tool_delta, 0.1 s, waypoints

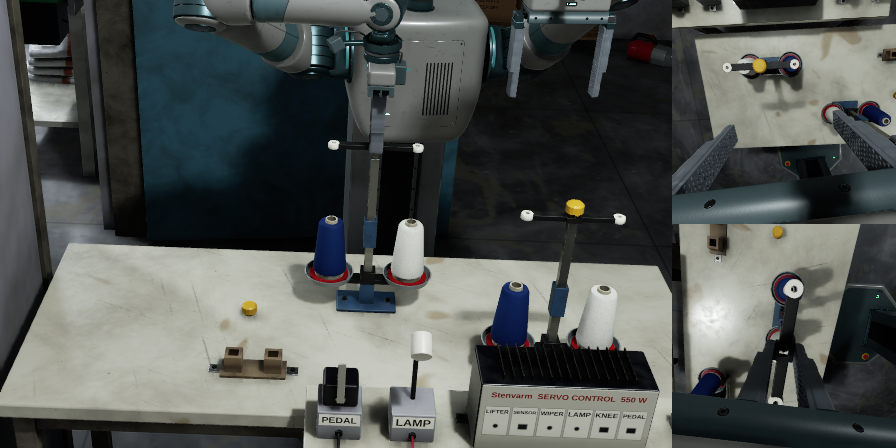R 106 807 1688, 0 100 0, 1 0 100, 25. L 385 631 1553, 0 100 0, -100 0 -9, 128. Base. Camera 1169, 2 50 86, 100 -4 0

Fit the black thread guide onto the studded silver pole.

R500500508500499501490 L500500500500500500500 B500501500
